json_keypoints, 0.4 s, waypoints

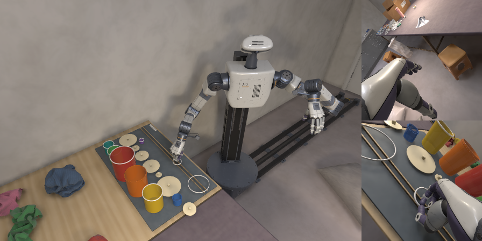R 368 -481 33, 0 -1 -100, 82 -57 0, 0, tips 18 38 106, 19 51 108, 7 43 66, -10 41 58, -21 40 53. L 440 250 342, 0 0 -100, -100 0 0, 96, tips 15 12 123, 21 -106 124, 4 -106 125, -13 -107 122, -28 -104 102. Base. Camera 1499 -494 1253, -78 2 -62, 4 100 -2
{"right": {"points": [368.0, -480.7, 153.3, 359.8, -475.7, 33.3, 376.2, -487.1, 33.3], "thumb": [17.7, 37.6, 106.1], "index": [19.1, 51.4, 107.9], "middle": [6.5, 43.4, 65.5], "ring": [-9.7, 40.7, 57.6], "little": [-21.3, 39.8, 52.7]}, "left": {"points": [440.4, 250.5, 461.8, 382.5, 250.5, 341.8, 498.5, 250.5, 341.9], "thumb": [15.0, 12.0, 123.1], "index": [21.1, -105.7, 124.2], "middle": [4.0, -106.2, 125.3], "ring": [-12.6, -106.9, 121.5], "little": [-28.2, -104.4, 102.2]}, "base": [0.0, 0.0, 0.000]}

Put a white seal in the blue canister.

{"right": {"points": [421.7, -483.2, 172.1, 414.4, -477.4, 52.0, 430.8, -488.9, 52.1], "thumb": [18.4, 42.1, 103.7], "index": [20.0, 46.9, 105.2], "middle": [6.5, 44.4, 63.7], "ring": [-10.2, 42.5, 56.4], "little": [-21.4, 41.2, 51.4]}, "left": {"points": [440.4, 249.9, 462.2, 382.4, 249.9, 342.2, 498.4, 249.9, 342.3]}}
